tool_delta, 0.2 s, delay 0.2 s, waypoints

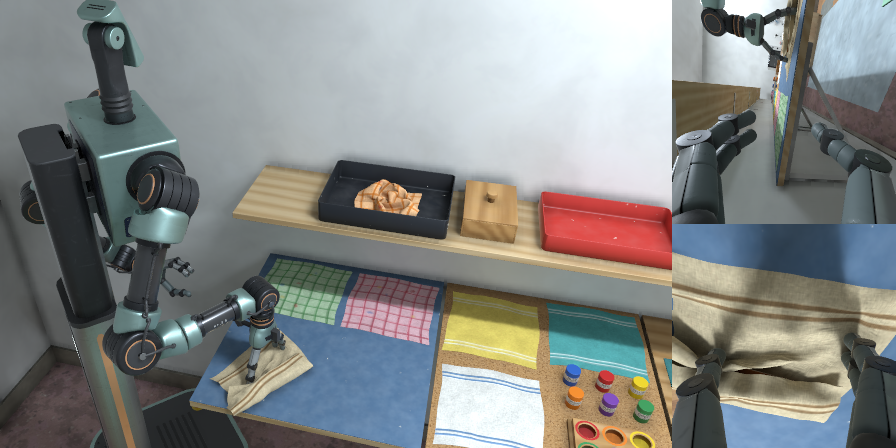R -160 1180 1079, 0 100 0, 42 0 91, 126, tips 0 -75 146, 12 73 146, -12 73 147. L -421 1163 1375, 91 8 -40, -12 99 -7, 61, tips 0 40 146, 12 -39 147, -12 -39 147. Base. Camera 1975, 1 56 83, 100 -2 0

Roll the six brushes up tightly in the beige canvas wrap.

R504499501500500489499t500501499i500499500m500499500 L500500500500500500501t500500500i500501500m500500500 B500500500
